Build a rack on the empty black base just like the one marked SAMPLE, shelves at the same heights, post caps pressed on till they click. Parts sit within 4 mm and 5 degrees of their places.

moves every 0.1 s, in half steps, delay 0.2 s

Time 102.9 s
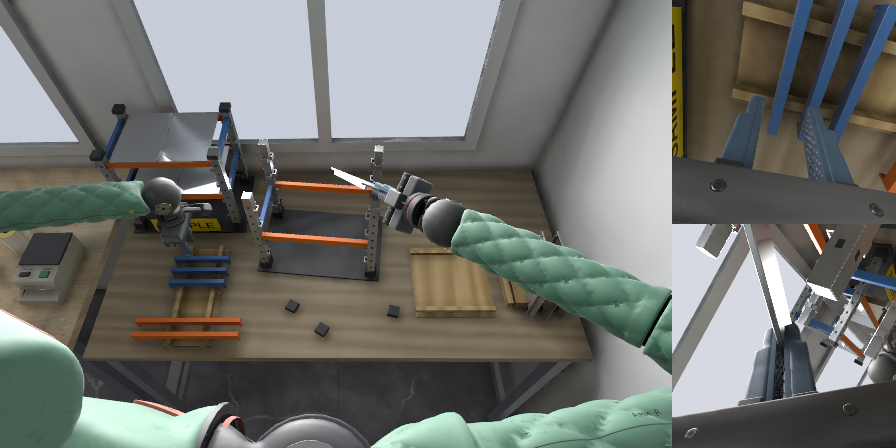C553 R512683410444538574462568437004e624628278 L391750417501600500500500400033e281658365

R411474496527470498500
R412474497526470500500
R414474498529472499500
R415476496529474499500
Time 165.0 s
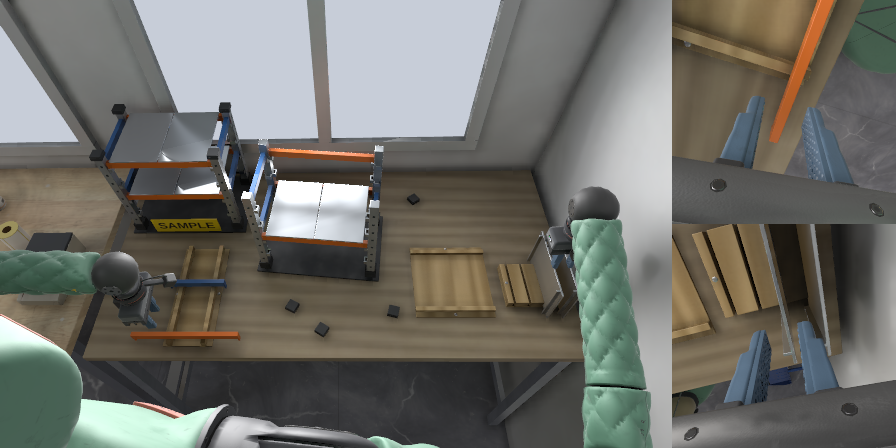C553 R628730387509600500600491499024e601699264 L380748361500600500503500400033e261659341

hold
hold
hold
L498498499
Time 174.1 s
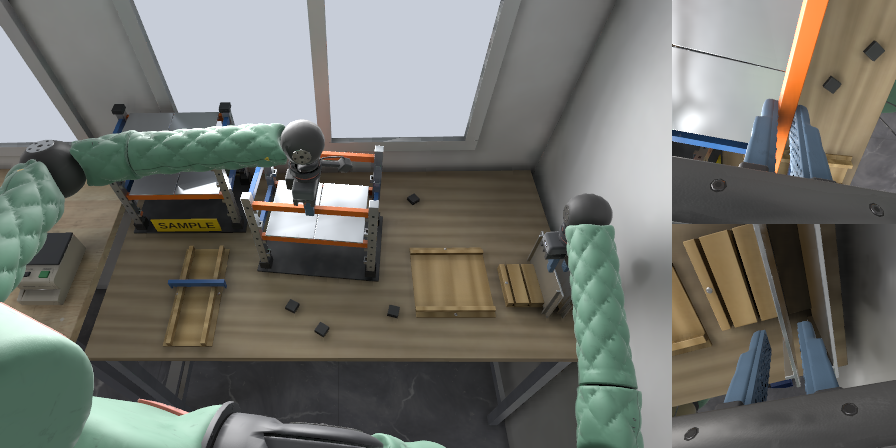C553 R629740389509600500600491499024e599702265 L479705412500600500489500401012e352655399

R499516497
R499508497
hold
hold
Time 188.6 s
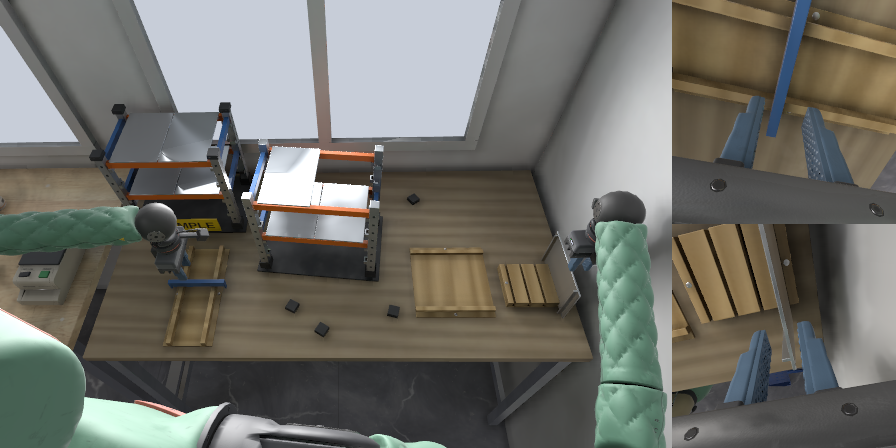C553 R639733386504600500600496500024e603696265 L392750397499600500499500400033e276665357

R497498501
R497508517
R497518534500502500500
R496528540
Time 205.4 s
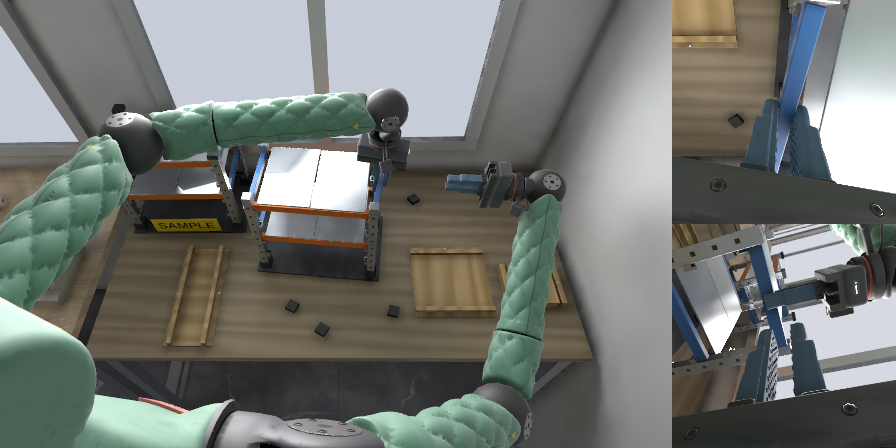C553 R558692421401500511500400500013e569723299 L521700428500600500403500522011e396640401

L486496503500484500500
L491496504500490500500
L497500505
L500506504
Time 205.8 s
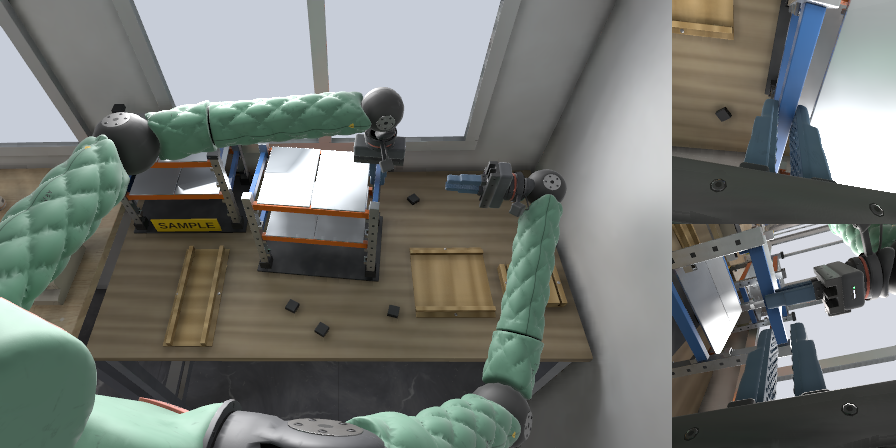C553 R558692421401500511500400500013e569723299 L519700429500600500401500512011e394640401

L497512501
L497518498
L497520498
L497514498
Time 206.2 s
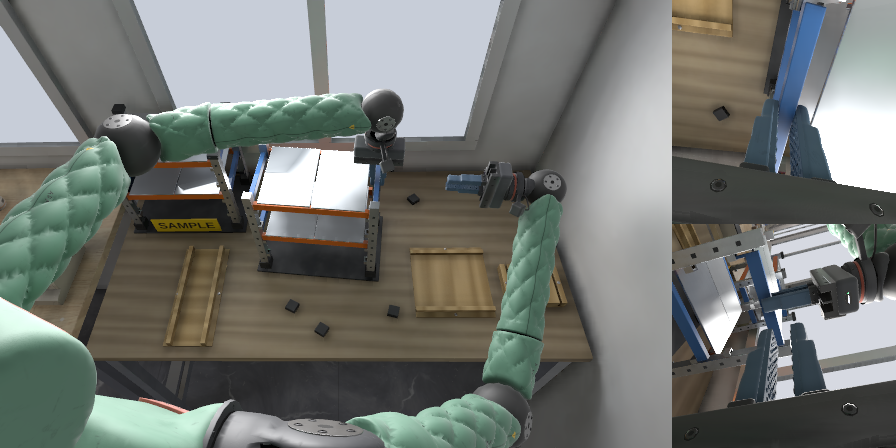C553 R558692421401500511500400500013e569723299 L519703430500600500401500511011e394642401

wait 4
L498498499
hold
hold
R495510508495504492537 L499498497503500499510
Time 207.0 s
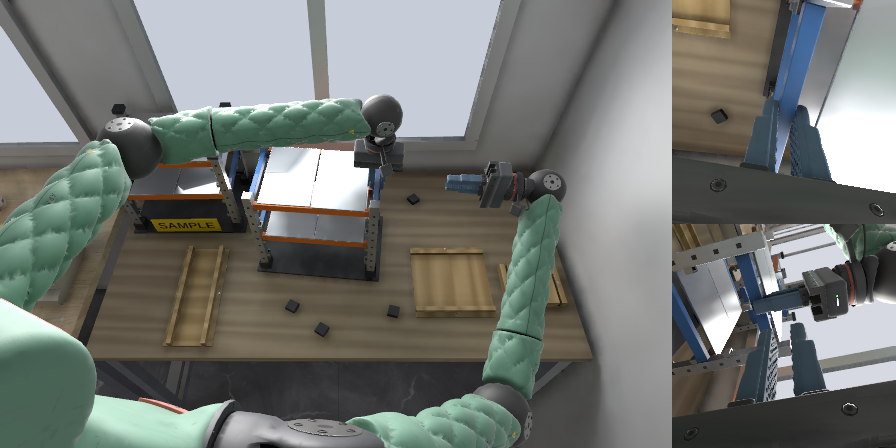C553 R558692421401500511500400500013e569723299 L519705430500600500401500511011e395643401

R494524520491508485500 L499496497501500498508
R492536531486510477500 L498486499
R490546539483514470500 L497474498500500500500
R489552543483516468500 L494464494
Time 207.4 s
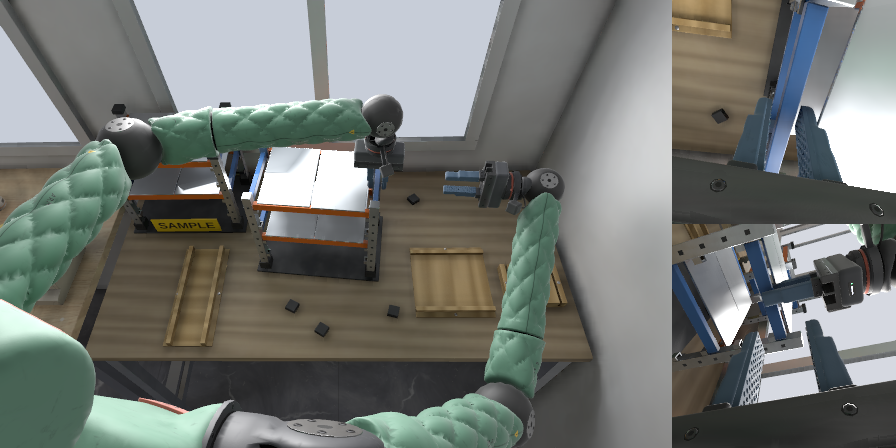C553 R557697425402510515491401507050e571721299 L519705430500600500401500511019e394643401

R489552543483516468500 L487462487e506500499
R489552543483516468500 L466462479e482502503
R490552541483516468500 L447468469e462494507
R490552541481516467500 L422468463e435494509
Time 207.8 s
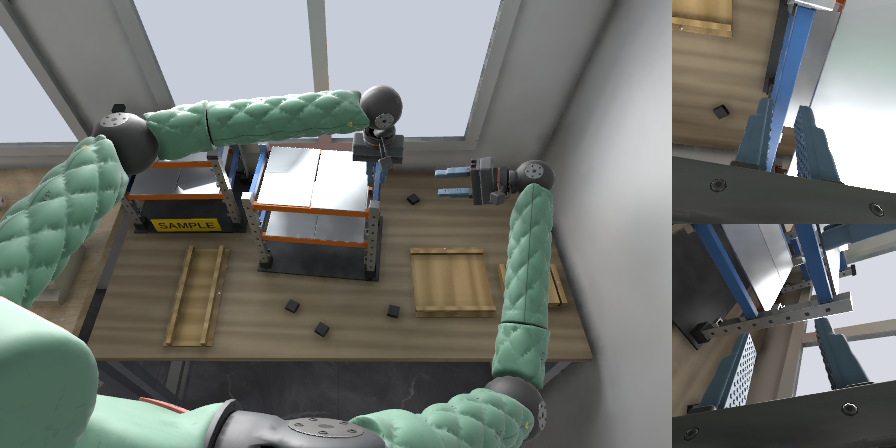C553 R556709434409534522471407521050e575717301 L516698428500600500401500511019e391641402

R493550541481516469500 L408470458e420500506
R493552541483516468500 L396474458
R493552541483516468500 L394480459
R496552540481516467500 L394488459
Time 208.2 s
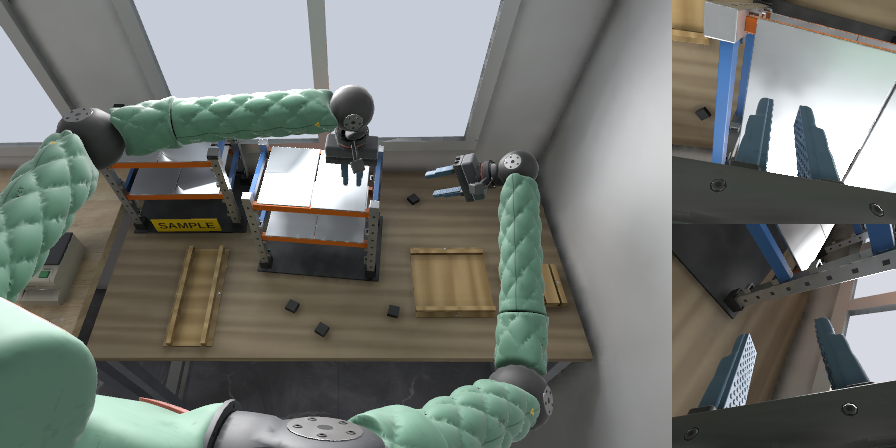C553 R554721444422557526454420538050e577713306 L498692421501600501401501511019e372639403

R496552540481516467500 L392492460
R496550540483518468500 L393498463
R494550539481518469500 L392500465
R495548537481516469500 L393504463
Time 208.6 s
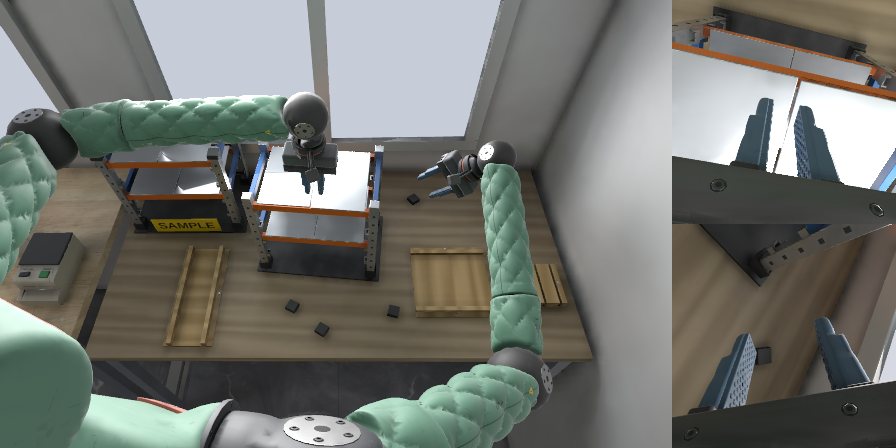C553 R554733453440577524443438554050e577708313 L476691413501600501401501511019e349639402

R495548537483514468500 L392506465
R495548537483516468500 L392508465
R495546537483516468500 L394508466
R497548538481516467500 L390510464
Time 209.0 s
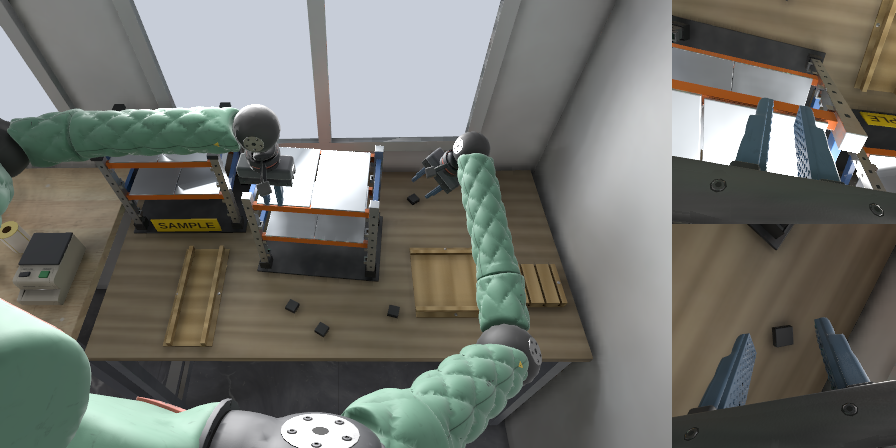C553 R553744461461590518438460568050e573705324 L454692406501600501401501511019e328639397

R498544537483516468500 L394510466
R496544536481516469500 L394512466
R496544533483514470500 L394512466
R496536528485512474500 L393512468
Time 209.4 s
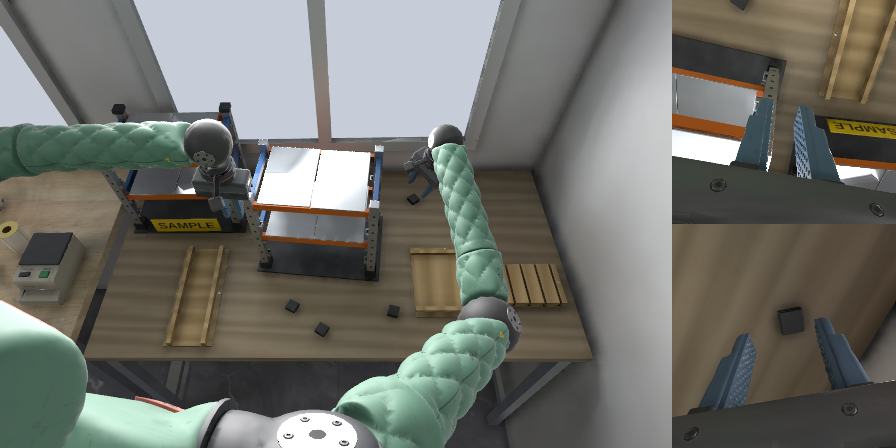C553 R553755470485598508441484579050e565700337 L431695399500600500401500511019e305640387

R496526521490510479500 L393510468
R496512510494506487500 L395510467
L400510467
R500498496 L417508471e430492439
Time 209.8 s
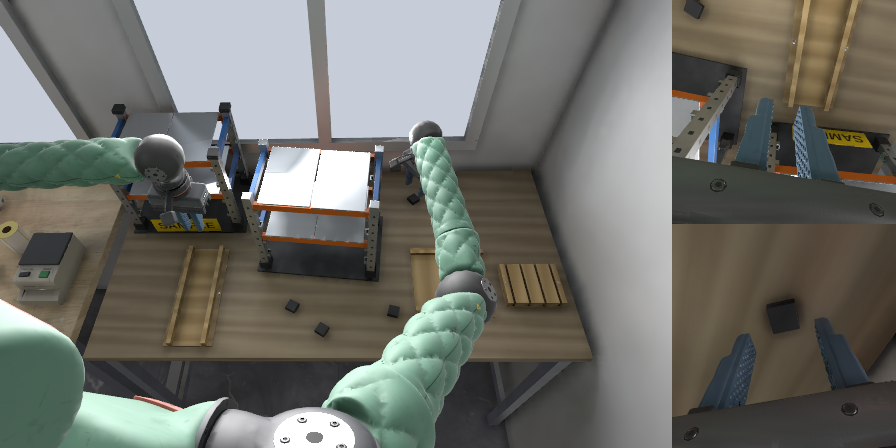C553 R552761475500600500445500584050e557697347 L409698393501600500401501511019e284640373

L437506477
L467502489
hold
hold
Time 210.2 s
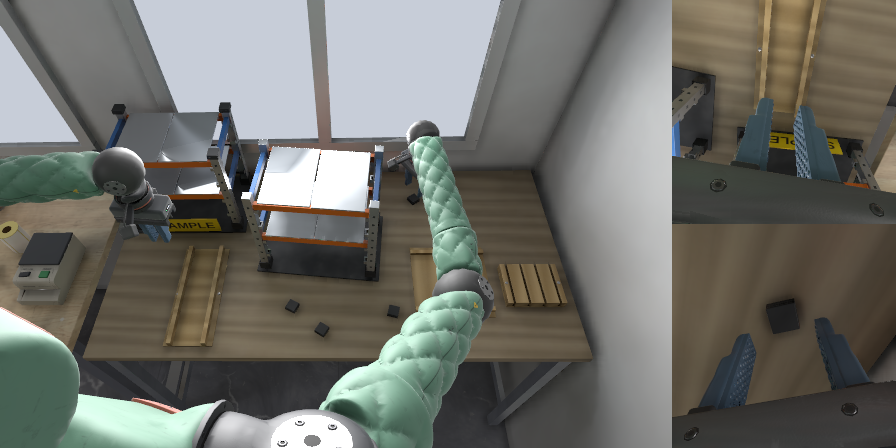C553 R552761474500600500445500584050e556697347 L395699389501600500401501511019e272639361

hold
L502496497
hold
R502494494 L502496494
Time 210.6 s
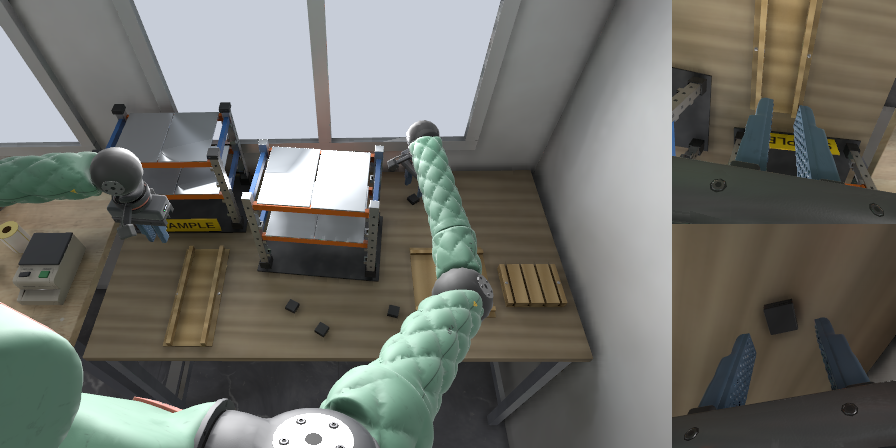C553 R552762475500600500445500584050e556697347 L395700389500600500401500511019e272639361

R504496493 L504496493
hold
hold
hold
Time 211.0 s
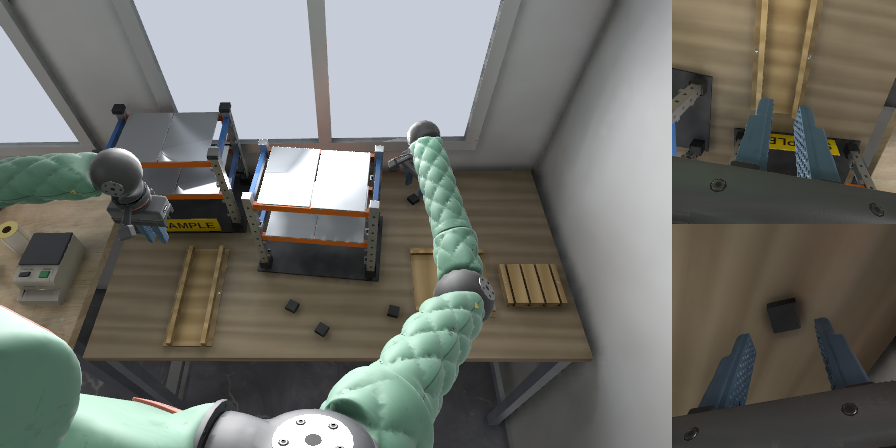C553 R553761474500600500445500584050e557697347 L395699389500600500401500511019e272639362

hold
R501514498
R501532498
R501544498
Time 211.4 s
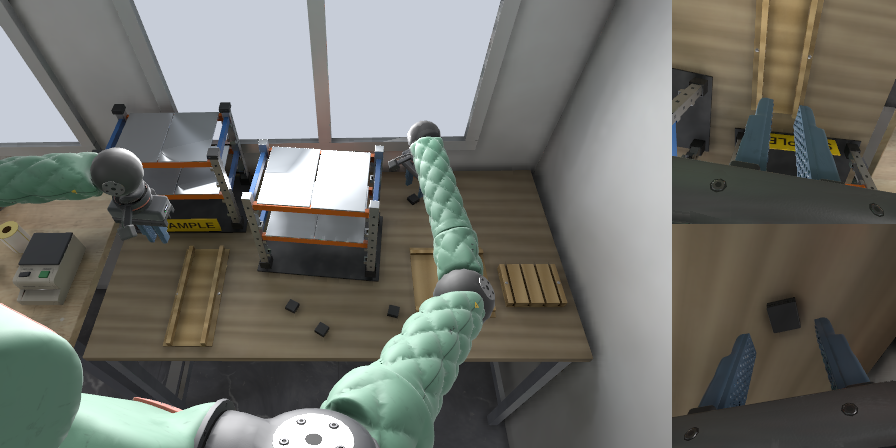C553 R553763475500600500445500584050e556697347 L395699389500600500401500511019e272639362

R501544498
R502534497
R500522496
R499510497
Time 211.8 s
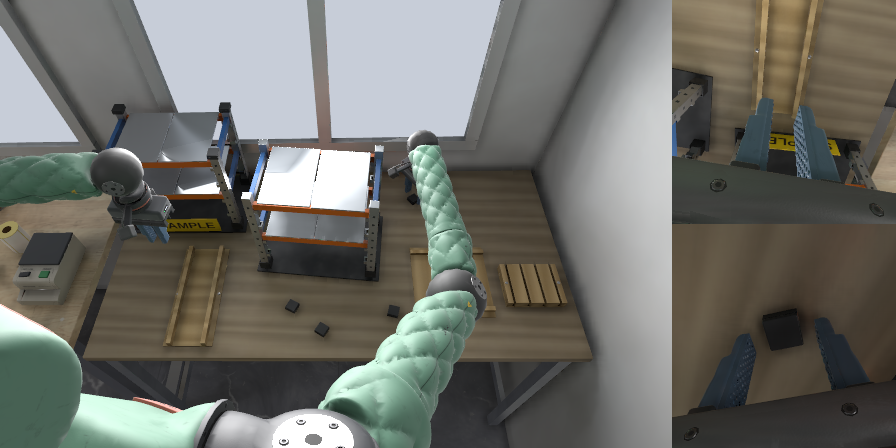C553 R553772475500600500445500584050e553699348 L395699389500600500401500511019e272639362

R499502497
hold
R501498498500500500460
R501496498500500500460
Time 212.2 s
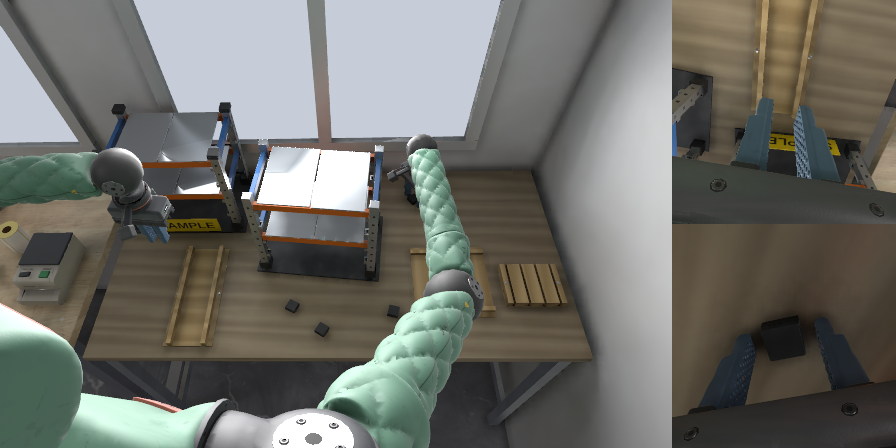C553 R553774475500600500445500584050e552699348 L395699389500600500401500511019e272639362

R499496497500500500460
R500496496500500500472
R499494497
R500482496
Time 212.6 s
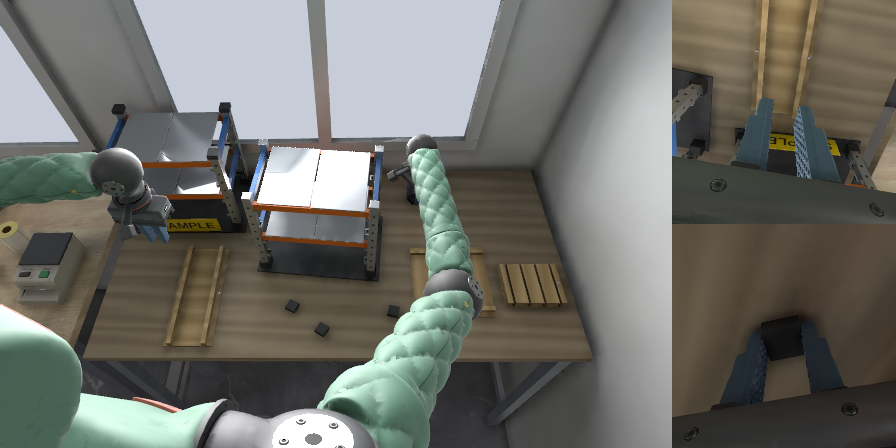C553 R553774475500600500445500584028e552699348 L395699389500600500401500511019e272639362

R499466494
R499444487500496500500e511484505
R495424478500490500500e523482498
R498406470499484502500e531482489
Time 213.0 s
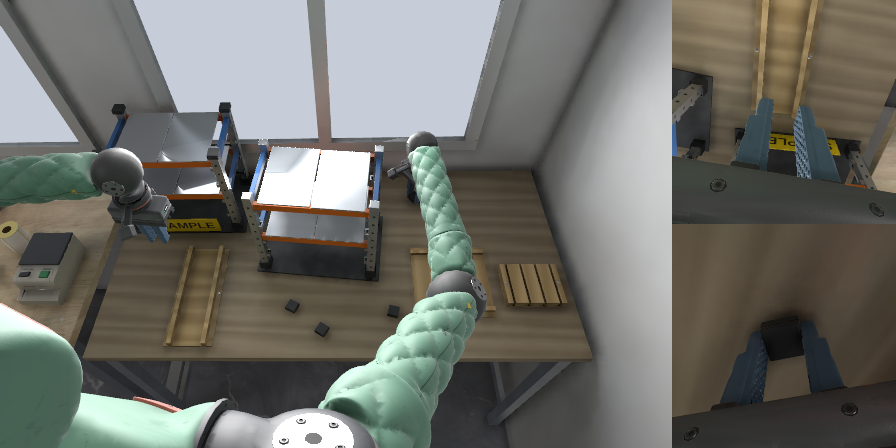C553 R552768474500600500444500583028e555699346 L395699389500600500401500511019e272639362

R497396467499476502500e531480491
R501392468499472502500e535474494
R507388471499470502500e534466498
R510384473499468502500e533460504
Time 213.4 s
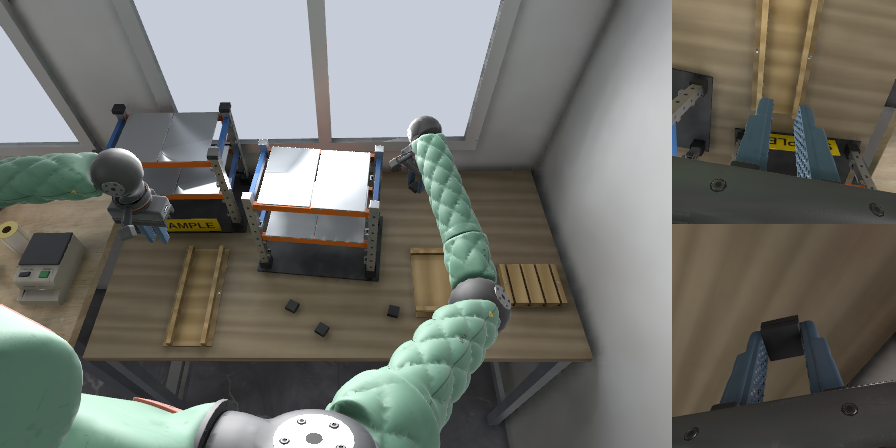C553 R552747468500600500432500573028e566696340 L395699389500600500401500511019e272639362

R509386475499468502500
R506384475500466500500
R499382476500466500500
R481386474497468501500
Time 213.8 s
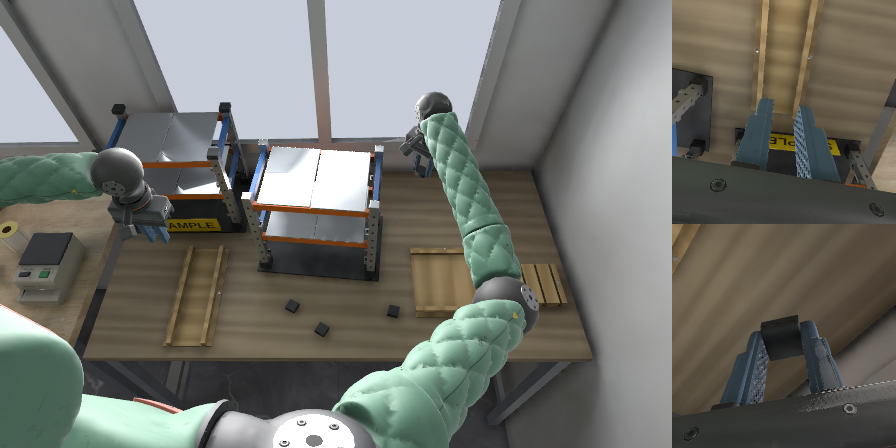C553 R554724463500600500416500555028e575688338 L395699389500600500401500511019e272639362

R467396474497468501500e515448521
R446400477500466500500e524424525
R433412479500468500500e528410527
R420420478499470502500e520408532
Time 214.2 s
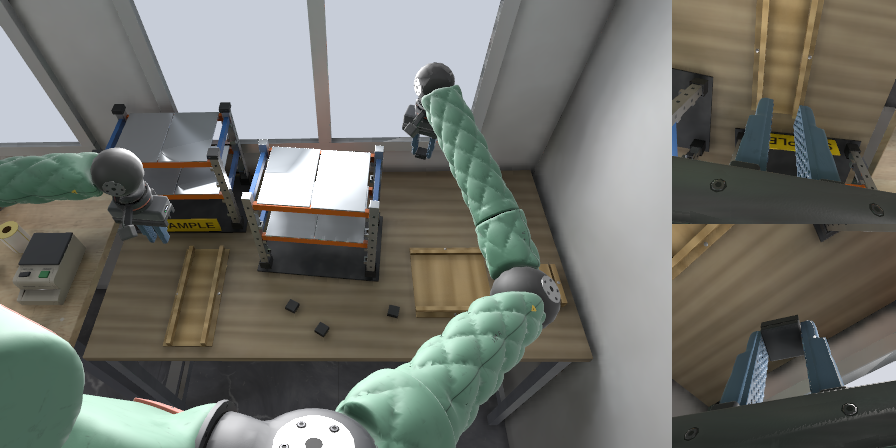C553 R547702458500600500406500533028e582677339 L395699389500600500401500511019e272639362

R414430479499472502500e506422535
R413438480499478502500e495432537
R421454483499484502500e485456535
R442474487e479482529
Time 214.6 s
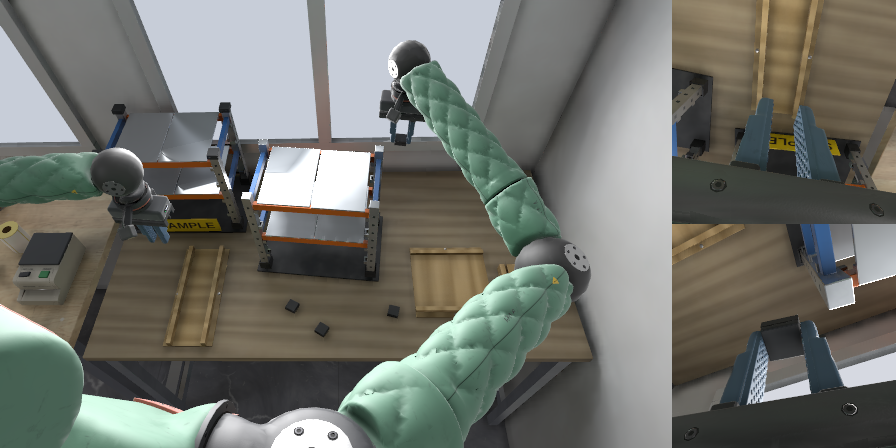C553 R530688454501600500401501514028e586660343 L395699389500600500401500511019e272639362

R465492492
R486498496
hold
hold
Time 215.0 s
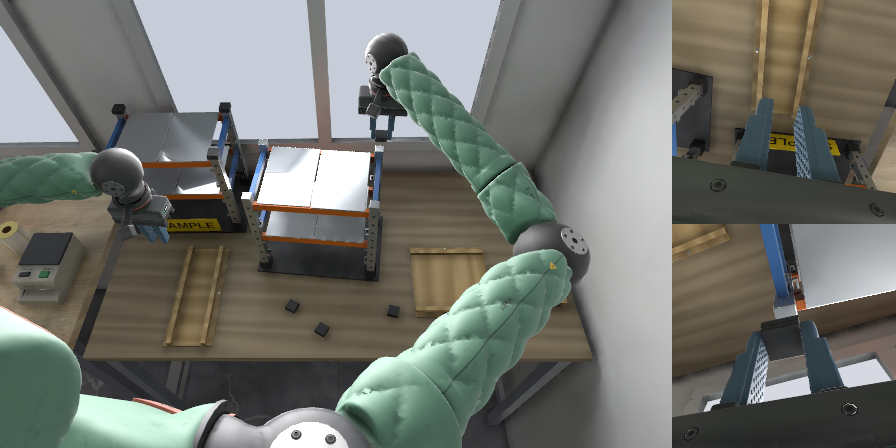C553 R521685452500600499401500511028e585658346 L395699389500600500401500511019e272639362

R500496496
R499498497
R499508497
R499518497503500499500
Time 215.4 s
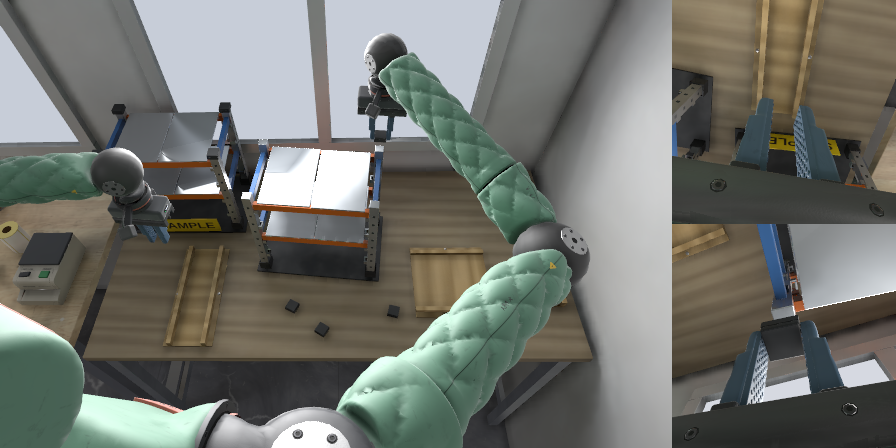C553 R521685452500600499401500511028e585658346 L395699389500600500401500511019e272639362

R499528497
R501532498
R501528498
R499520497
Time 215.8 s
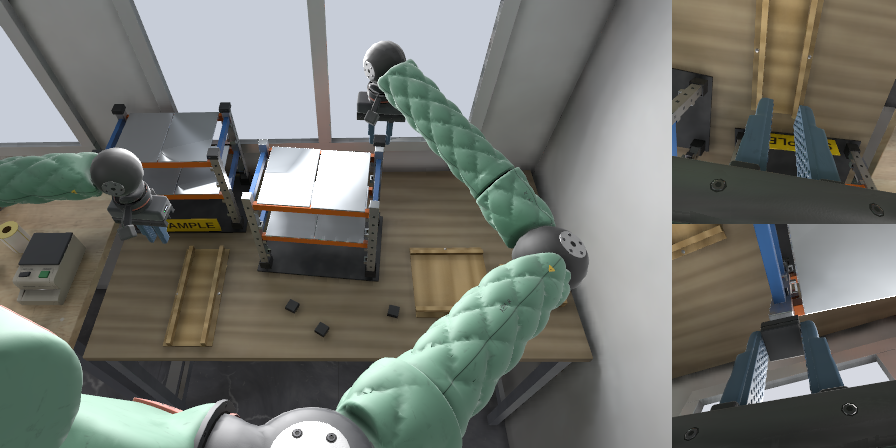C553 R521691453500600500401500511028e585660345 L395699389500600500401500511019e272639362

R499516497
R499512497
R500510496
R500506496
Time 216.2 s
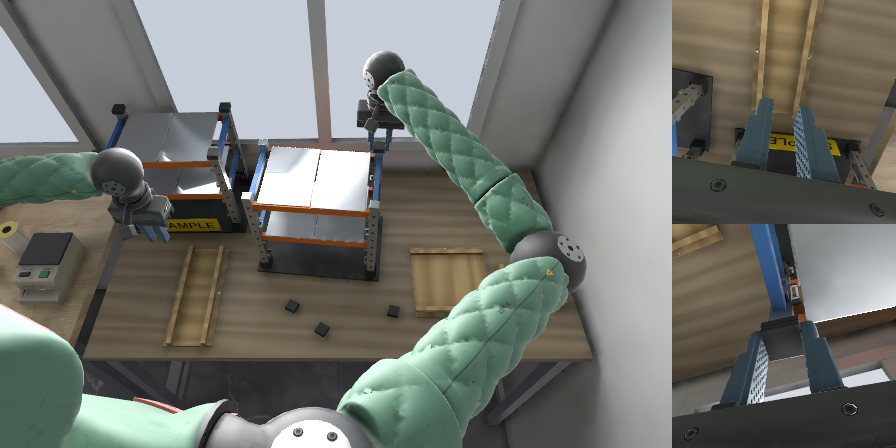C553 R521696453500600501401500511028e585662344 L395699389500600500401500511019e272639362

R499502497
hold
hold
hold
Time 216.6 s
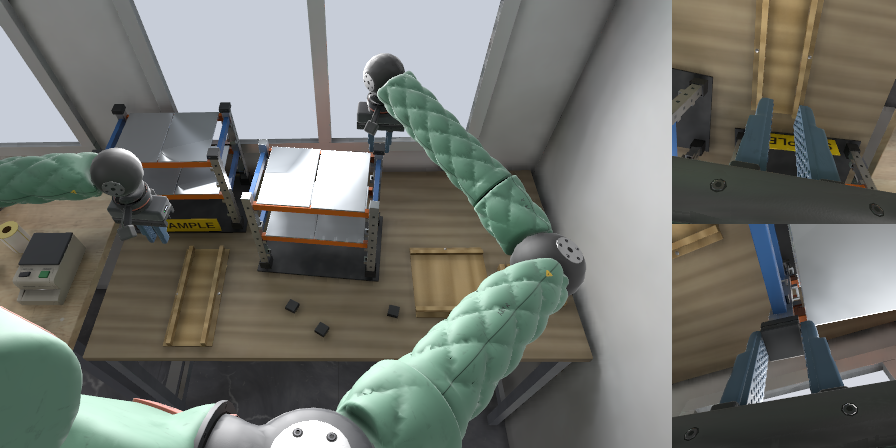C553 R521696453500600501401500511028e585663344 L395699389500600500401500511019e272639362

R499506497
R499510497
R500514496
R500518496
R501518498
hold
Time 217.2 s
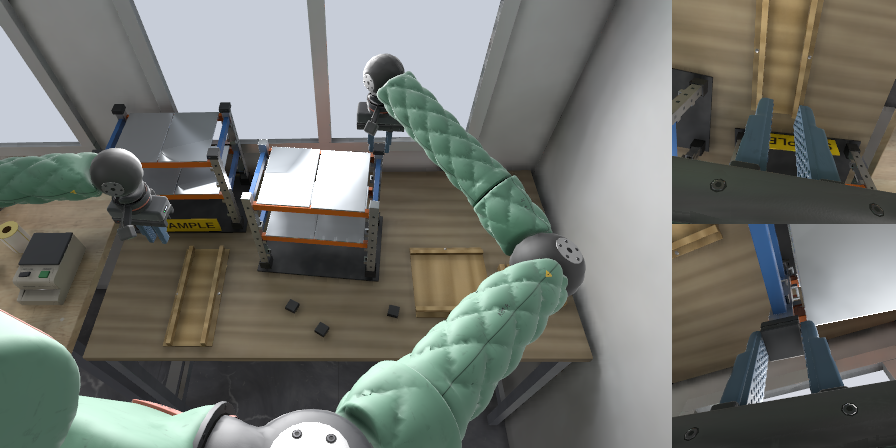C553 R521696452500600501401500511028e585663344 L395699388500600500401500511019e272639362

R499518497
hold
R500516496
R500508496
R500500496500500500517
R499498497
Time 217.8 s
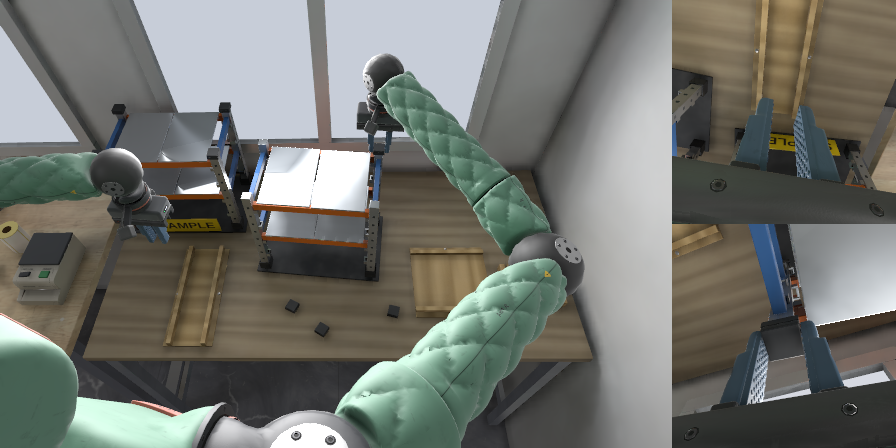C553 R521696453500600501401500511028e584663344 L395699389500600500401500511019e272639362

hold
hold
R500492493
R502482494
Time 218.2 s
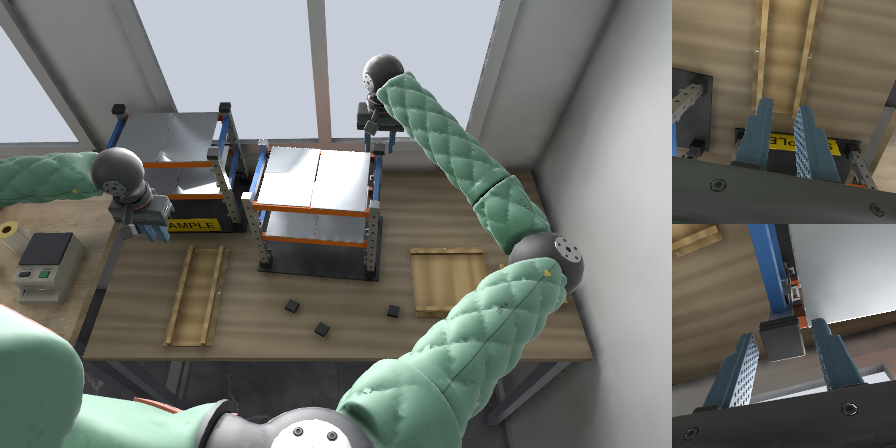C553 R521697453500600500401500511045e584663344 L395699389500600500401500511019e272639362

R503474492
R507470478
R514472459500502500500e517490485
R524480432500504500500e536492461
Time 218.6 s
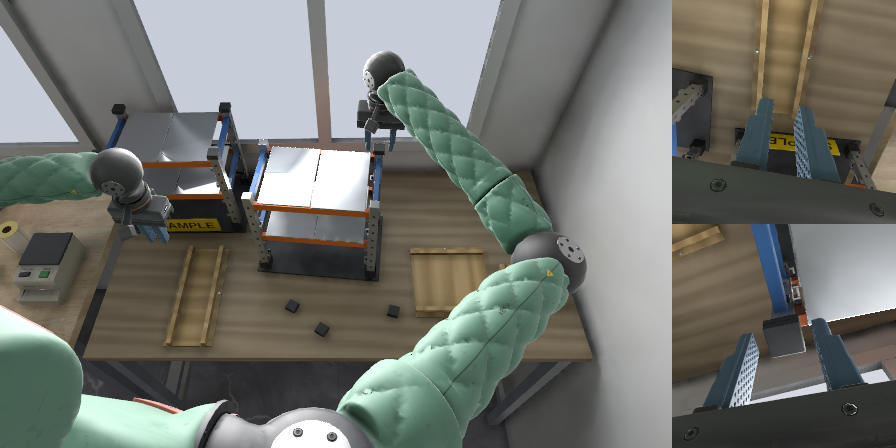C553 R521693451500600501401500511045e586662343 L395699389500600500401500511019e272639362

R533488407499504502505
R537498393499504502500
R536504390500504500500
R533516388500504500500
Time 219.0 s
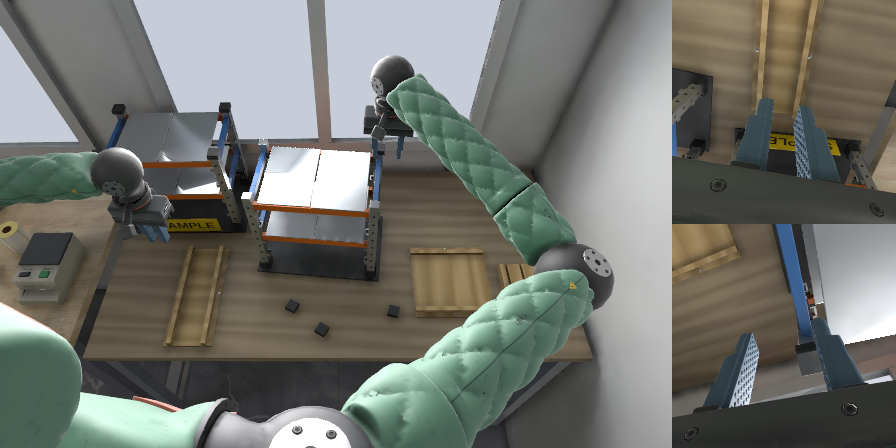C553 R526690436500600501401500513050e597660330 L395699389500600500401500511019e272639362

R531526392499506502500
R527540397
R519554406497504501500
R513570416498506499500e527502434
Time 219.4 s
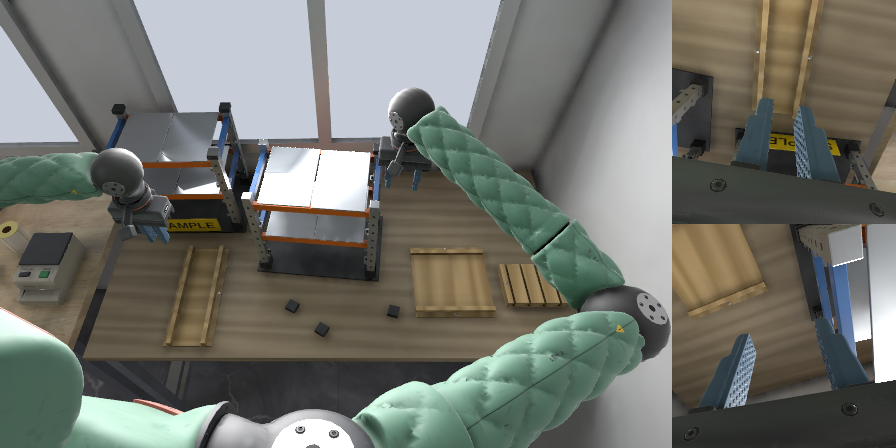C553 R533695413500600501401500517050e609660310 L396699388500600500401500511019e272639362

R508582424500506500500
R501592434500504500500
R497598441500504500500
R492600450500504500500
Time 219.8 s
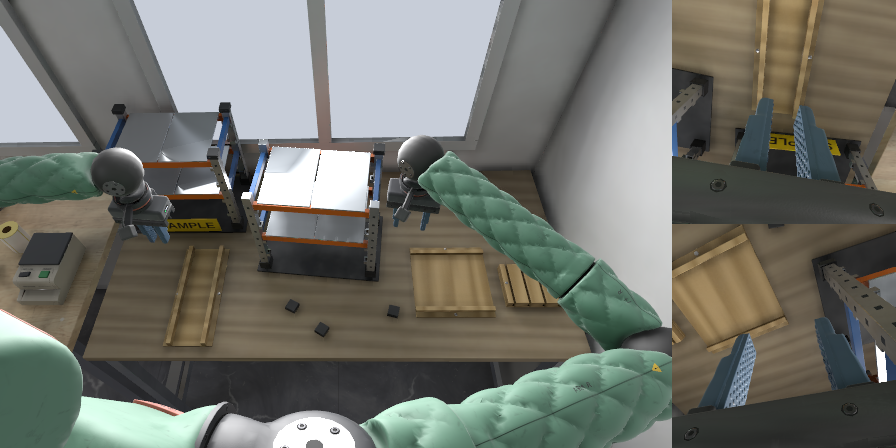C553 R536710397500600501402500520050e614660295 L396699389500600500401500511019e272639362

R491602454500506500500
R490606456
R489606458500504500500
R486604463500504500500e489536495
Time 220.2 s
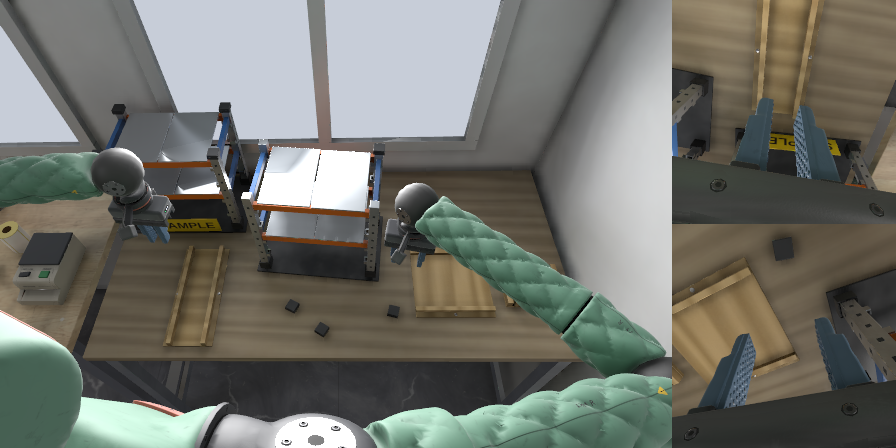C553 R535733386500600501403500524050e614666288 L396699389500600500401500511019e272639362

R484598466500506500500
R483580475
R481564481500502500500
R486532491
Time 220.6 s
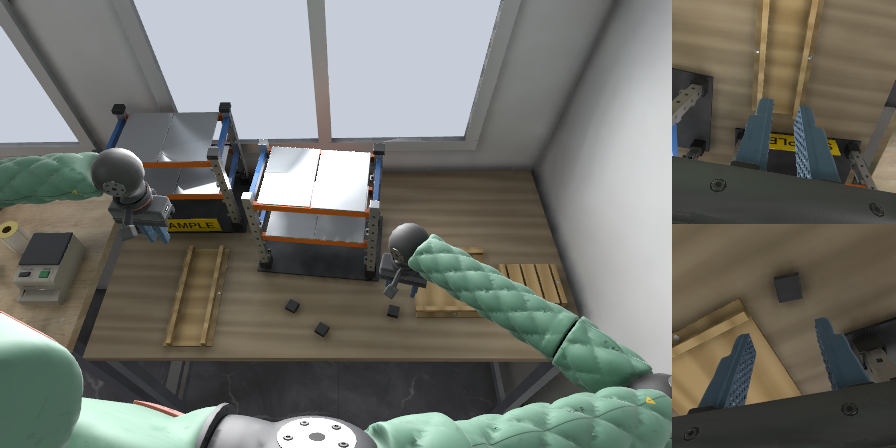C553 R532755379500600500404500527050e612672285 L396699389500600500401500511019e272639362

hold
R498496499
hold
hold
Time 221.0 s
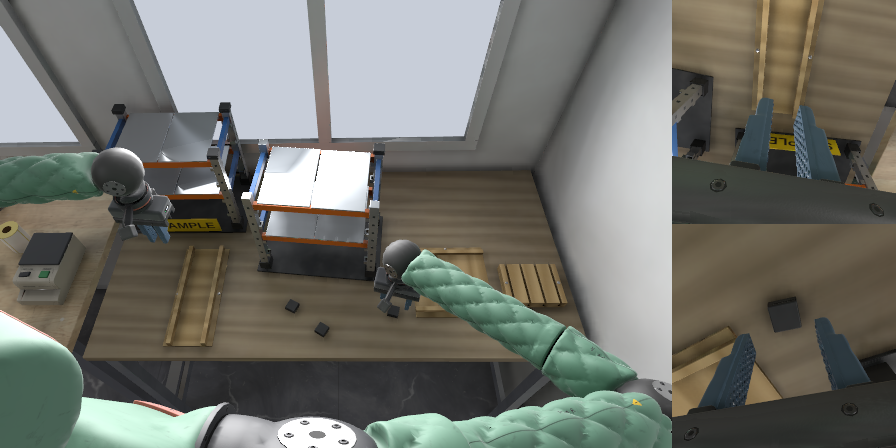C553 R530761378500600500404500527050e611675286 L396699389500600500401500511019e272639362

hold
R497498501
R496500502
hold
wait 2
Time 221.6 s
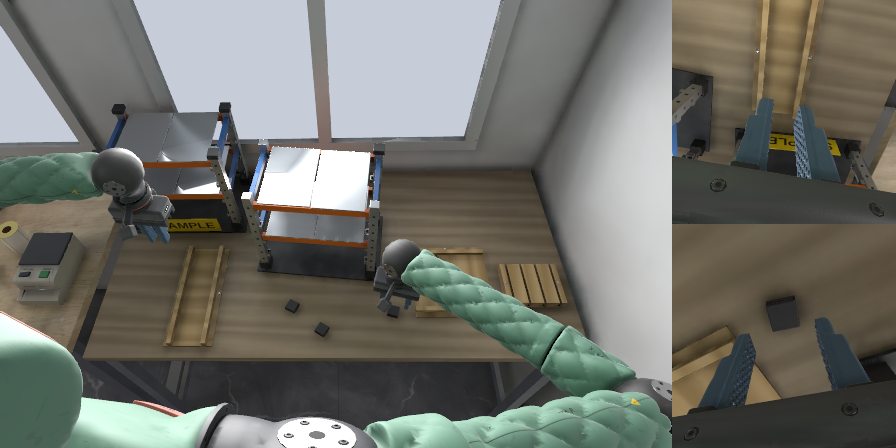C553 R530762378500600500404500527050e611675286 L396699389500600500401500511019e272639362

R498514496
R498532496
R498544496
R499542497
R499534497
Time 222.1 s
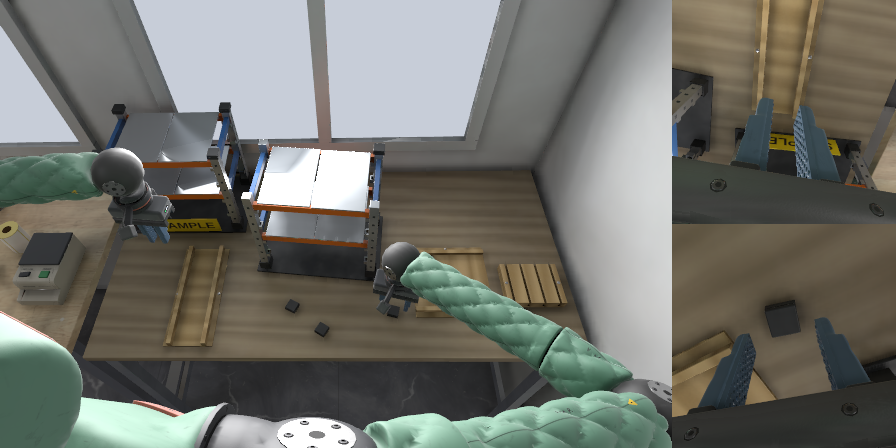C553 R530766378500600500404500527050e610678286 L396699389500600500401500511019e272639362

R499524497
R499512497
hold
hold
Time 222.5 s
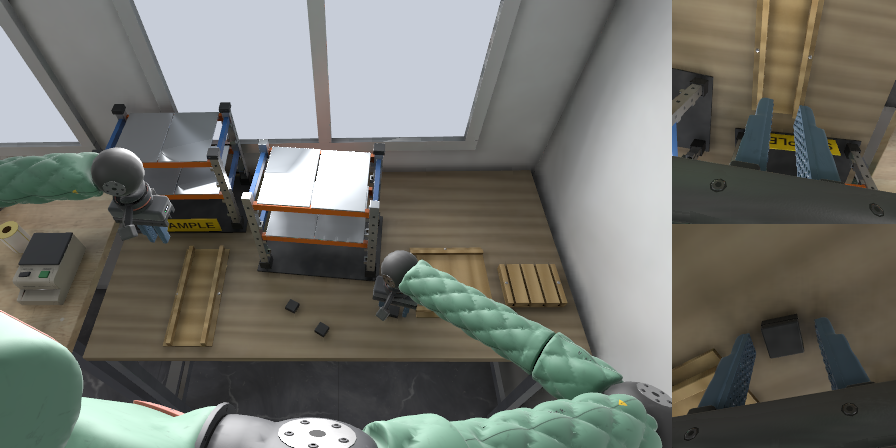C553 R530774378500600500404500527050e609680286 L396699389500600500401500511019e272639362

R498496499500502500460
R498498499500502500460
R498498499500500500460
hold
hold
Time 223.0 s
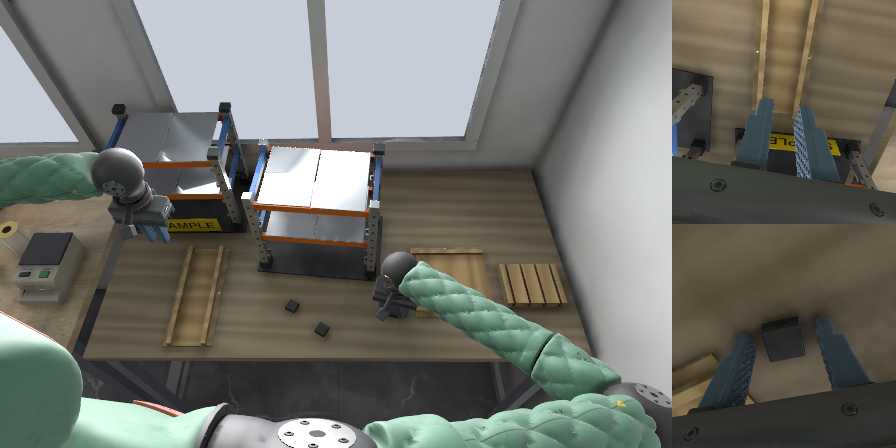C553 R530774378500600500404500528050e609681286 L396699389500600500401500511019e272639362

hold
R499496497500500500469
hold
R498494499
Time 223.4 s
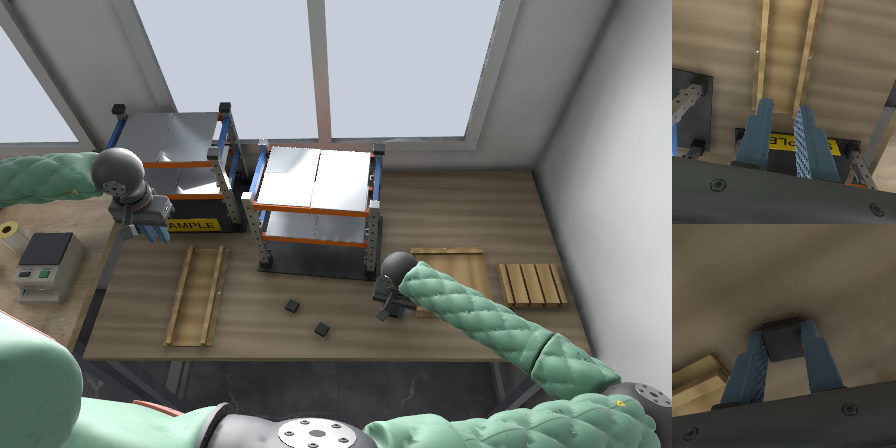C553 R530774378500600500404500528028e609681286 L396699389500600500401500511019e272639362

R497484498
R496468500
R493444503
R490424505500498500500e505478518
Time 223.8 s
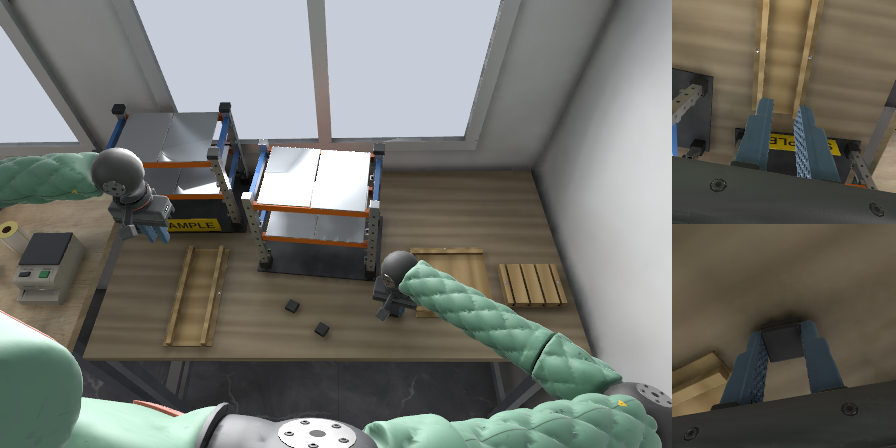C553 R530771378500600500404500528028e609680286 L396699389500600500401500511019e272639362

R483406508500496500500e505474522
R477396509500494500500e502476527
R474392512500494500500
R474392512500494500500
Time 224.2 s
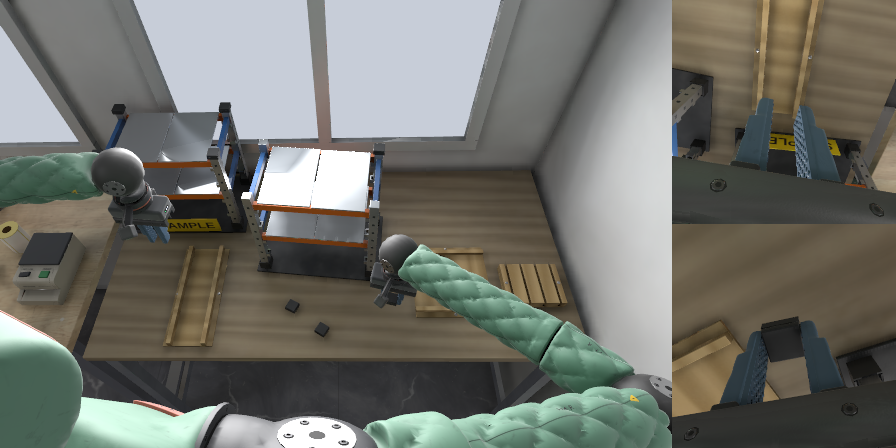C553 R527753380500600500403500525028e611673288 L396699389500600500401500511019e272639362

R474392512500494500500
R474392512498494499500
R474392515498494499500
R476390516500494500500
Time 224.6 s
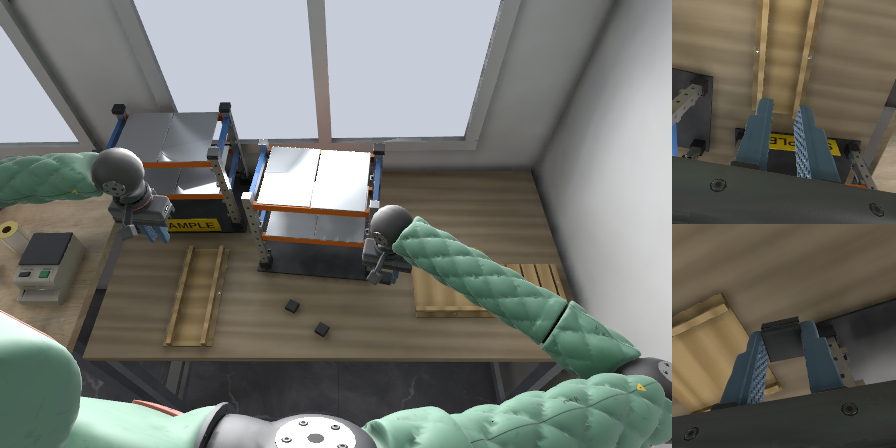C553 R521730383500600500402500521028e611669294 L396699389500600500401500511019e272639362

R478390517500496500500e490480550
R478390519500496500500e486478555
R481392526500494500500e484478559
R488398535500494500500e478484562
